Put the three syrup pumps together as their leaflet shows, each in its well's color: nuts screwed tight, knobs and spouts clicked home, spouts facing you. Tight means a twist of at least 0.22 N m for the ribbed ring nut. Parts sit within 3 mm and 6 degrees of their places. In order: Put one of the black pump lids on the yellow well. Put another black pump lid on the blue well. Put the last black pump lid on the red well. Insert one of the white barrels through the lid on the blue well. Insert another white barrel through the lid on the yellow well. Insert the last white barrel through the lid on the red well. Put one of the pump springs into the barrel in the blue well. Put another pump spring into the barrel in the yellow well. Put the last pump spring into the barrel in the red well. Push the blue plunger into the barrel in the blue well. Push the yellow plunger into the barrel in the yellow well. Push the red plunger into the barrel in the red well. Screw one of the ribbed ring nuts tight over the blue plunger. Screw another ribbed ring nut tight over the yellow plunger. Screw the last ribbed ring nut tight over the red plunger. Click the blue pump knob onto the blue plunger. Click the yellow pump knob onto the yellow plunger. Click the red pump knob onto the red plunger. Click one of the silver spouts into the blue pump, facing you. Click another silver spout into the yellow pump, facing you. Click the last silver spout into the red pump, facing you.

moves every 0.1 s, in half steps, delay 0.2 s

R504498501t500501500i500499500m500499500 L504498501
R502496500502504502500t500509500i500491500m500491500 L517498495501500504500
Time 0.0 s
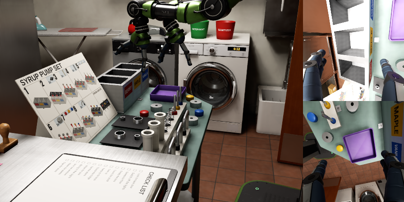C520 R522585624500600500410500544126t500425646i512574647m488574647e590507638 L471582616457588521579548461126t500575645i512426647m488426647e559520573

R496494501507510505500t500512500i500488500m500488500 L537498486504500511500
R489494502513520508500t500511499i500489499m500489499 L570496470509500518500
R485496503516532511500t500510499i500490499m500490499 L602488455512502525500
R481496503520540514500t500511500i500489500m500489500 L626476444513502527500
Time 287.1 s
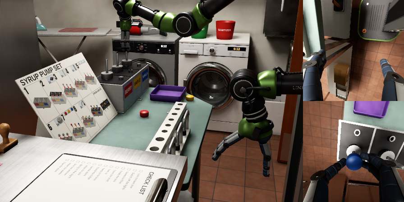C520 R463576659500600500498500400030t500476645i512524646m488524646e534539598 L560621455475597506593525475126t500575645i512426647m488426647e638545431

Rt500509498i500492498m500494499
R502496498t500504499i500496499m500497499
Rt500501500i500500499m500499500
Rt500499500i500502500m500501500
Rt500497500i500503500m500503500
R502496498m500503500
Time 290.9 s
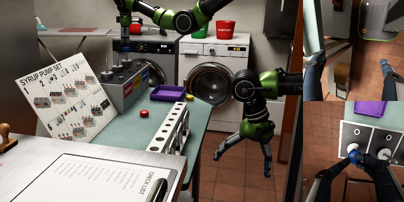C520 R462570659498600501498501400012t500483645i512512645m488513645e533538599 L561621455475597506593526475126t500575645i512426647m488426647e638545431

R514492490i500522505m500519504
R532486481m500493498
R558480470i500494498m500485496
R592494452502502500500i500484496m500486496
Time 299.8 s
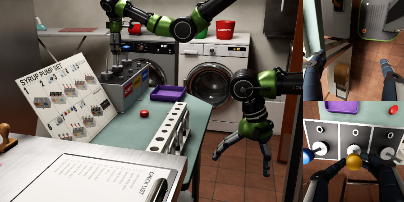C520 R454574629500600500490500401029t500477645i512523646m488523646e530542584 L560621455476597506593525475126t500575645i512426647m488426647e638545431

hold
hold
hold
Rt500505499i500495499m500495499
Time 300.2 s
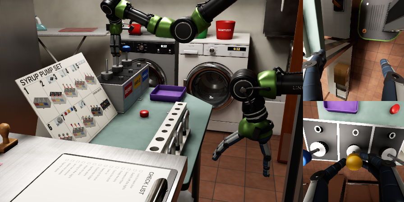C520 R454576629500600500490500401029t500477645i512523646m488523646e531543583 L560621455476597506593525475126t500575645i512426647m488426647e638545431

Rt500502500i500498500m500498500
Rt500499500i500501500m500501500
Rt500498500i500502500m500502500
Rt500497500i500503500m500503500
hold
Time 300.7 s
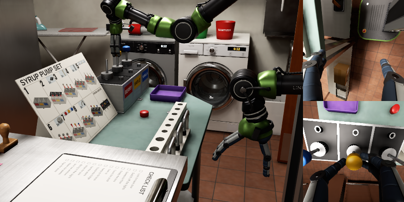C520 R454576629500600500490500401032t500475645i512524646m488524646e531543583 L560621455475597506593525475126t500575645i512426647m488426647e638545431

hold
Rt500499500i500501500m500501500
R502496500t500499500i500501500m500501500
R502488500t500499500i500501500m500501500
R502480500t500499500
R502470498
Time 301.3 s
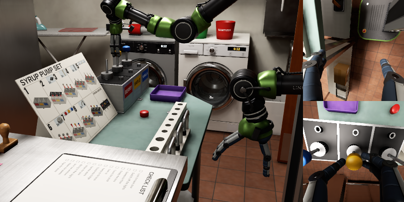C520 R454576629500600500490500401037t500472645i512527646m488527646e531543583 L560621455476597506593525475126t500575645i512426647m488426647e638545431

R502464498t500503500i500496500m500496500
R500468498t500511500i500489500m500488500
R500476498t500511500i500489500
Rt500504499i500497499m500497499
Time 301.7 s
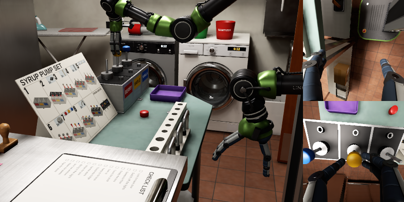C520 R454572629500600500490500401037t500472645i512527646m488527646e530542584 L560621455476597506593525475126t500575645i512426647m488426647e638545431

Rt500518493i500485495m500485495
R502500500t500503499i500498499m500498499
R502504500t500517493i500486495m500486495
R502508500t500495504i500503503m500503503
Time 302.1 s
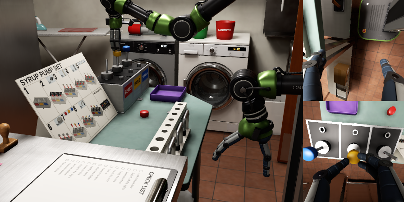C520 R454569629500600500490500401014t500484643i512516645m488516645e529541584 L560621455476597506593525475126t500575645i512426647m488426647e638545431

R502512498t500506498i500495499m500494499
R502516498t500491504i500506503m500506503
R502524498t500493503i500507503m500508503
R502530498t500492504i500508504m500509504
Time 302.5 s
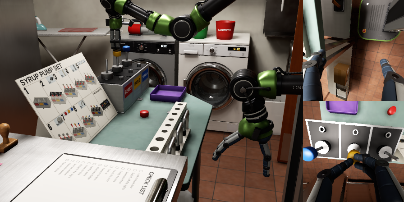C520 R454570629500600500490500401000t500491643i512509644m488508644e529541584 L560621455475597506593525475126t500575645i512426647m488426647e638545431

R504536499498502498500t500496502i500509504m500510504
R504540501i500510505m500511505
R504542501t500499500i500510505m500512505
Rt500499500i500511505m500513505
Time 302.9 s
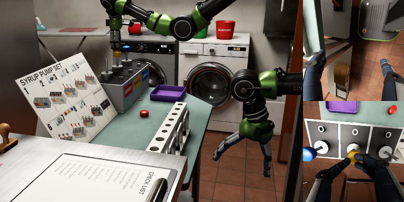C520 R454570629499600500489500401008t500484646i512510644m488509644e529541584 L560621455475597506593525475126t500575645i512426647m488426647e638545431

Ri500512506m500514506
Ri500513506m500515506
Ri500514506
Ri500515506m500516506
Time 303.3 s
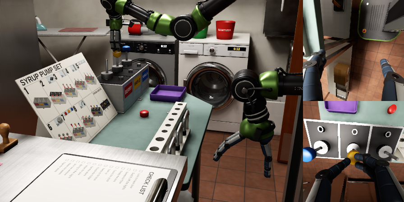C520 R454571629498600500489500401008t500485645i512510644m488510644e529541584 L561621455475597506593526475126t500575645i512426647m488426647e638545431

Ri500516507m500516507
Ri500517507m500517507
R504546501t500500501m500517507
R504550501i500517506m500517506
R502554500t500501500i500517506m500517506
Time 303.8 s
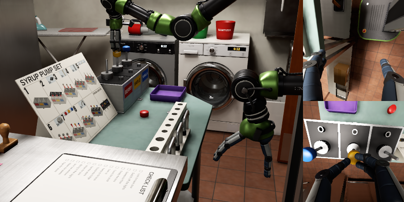C520 R454570629498600500489500401011t500484645i512512645m488512645e529541584 L561621455475597506593526475126t500575645i512426647m488426647e638545431

R502556500i500517506m500517506
Ri500517506m500517506
hold
Ri500518506m500518506
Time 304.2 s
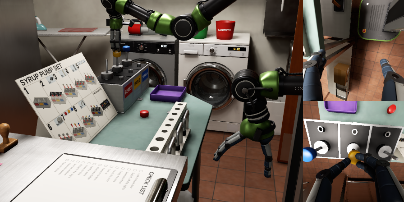C520 R454570629498600500489500401011t500485646i512513646m488513646e529541584 L561621455475597506593526475126t500575645i512426647m488426647e638545431

Rm500518507
hold
Ri500519507m500518507
R504558501m500519507
hold
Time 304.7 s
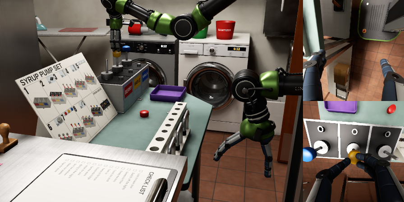C520 R454570629498600500489499401011t500485646i512513646m488514646e529541584 L561621455475597506593526475126t500575645i512426647m488426647e638545431

Ri500519506
R502562498
R502564498
Ri500519506
Rm500519506
hold
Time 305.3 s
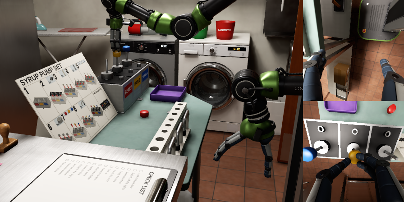C520 R454570629497600499489499401012t500485646i512514646m488514647e529541585 L561621454475597506593526475126t500575645i512426647m488426647e638545432

hold
R502552498i500520506
R504540499
R502526498
R502514498m500519505
R503504496
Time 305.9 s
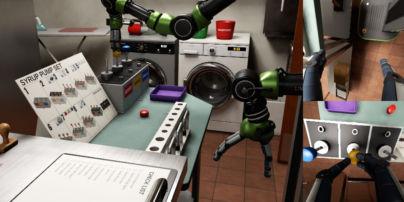C520 R454570629498600499489499401013t500485646i512515647m488515647e529541585 L561621455475597506593526475126t500575645i512426647m488426647e638546431

R503498494i500516503m500516503
R501480496i500492497m500503500
R503478492i500484495m500488497
Ri500485496m500484496
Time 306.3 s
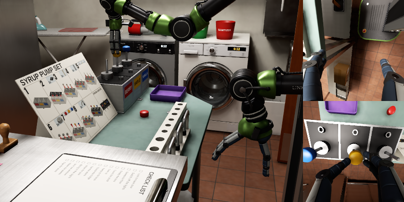C520 R454570629500600499489499401030t500485646i512532652m488532652e529541584 L560621455476597506594525475126t500575645i512426647m488426647e638546431

Ri500492497m500486496
hold
hold
Ri500499500
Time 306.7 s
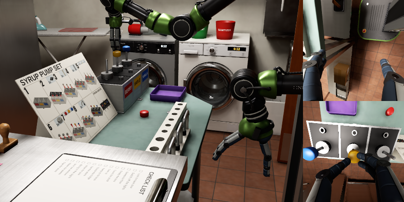C520 R454568629500600500489500401014t500485646i512516647m488517648e529541584 L560621455475597506593525475126t500575645i512426647m488426647e638545431

R502498498
Rt500492500i500508500m500507500
Rt500484500i500516500m500515500
hold
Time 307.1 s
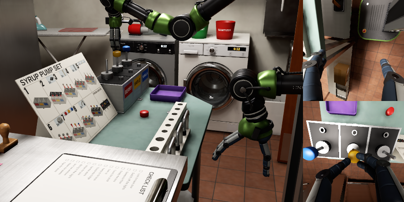C520 R454568629500600500489500401013t500484646i512515647m488515647e529541584 L560621455476597506593525475126t500575645i512426647m488426647e638545431

hold
hold
hold
R502504500
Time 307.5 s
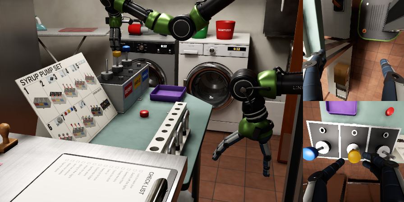C520 R454568629500600500489500401044t500469646i512530647m488530647e529541584 L560621455476597506593525475126t500575645i512426647m488426647e638545431

R502514500
R502524500
R502532500
R502534502
R502532502
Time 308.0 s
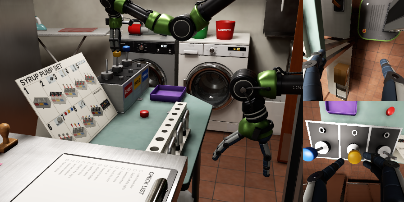C520 R454570629500600500489500401044t500469646i512531647m488530647e529541584 L560621455475597506593525475126t500575645i512426647m488426647e638545431

R502524502t500506500i500495500m500494500
R502514502
R502506502i500495500
Rt500505499i500496499m500496499
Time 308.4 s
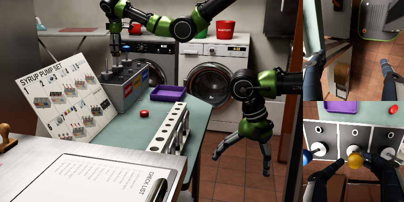C520 R454575629500600500489500401042t500470646i512530647m488529647e530542584 L560621455476597506593525475126t500575645i512426647m488426647e638545431

Rt500501500i500498500m500499500
hold
Rm500499500
hold
Rm500499499
hold
Rm500499499
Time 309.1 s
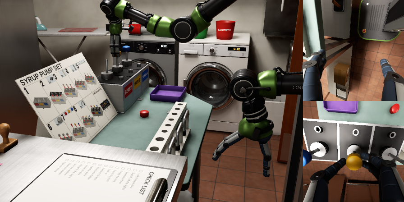C520 R454576630500600500489500401033t500475646i512525647m488525647e530542584 L560621455476597506593525475126t500575645i512426647m488426647e638545431

Rt500492500i500506500m500506500
Rt500491499m500507500
R502496498t500493499
Rt500499500
Ri500501500m500501500
R502494500
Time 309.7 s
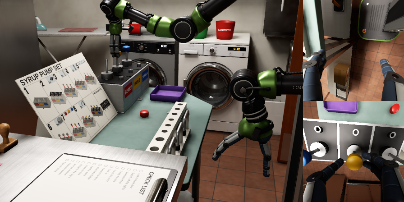C520 R454576630500600500489500401046t500467645i512530647m488531646e530542584 L560621455475597506593525475126t500575645i512426647m488426647e638545431

R502482500
R502462500
R505446495500498500500
R511438484
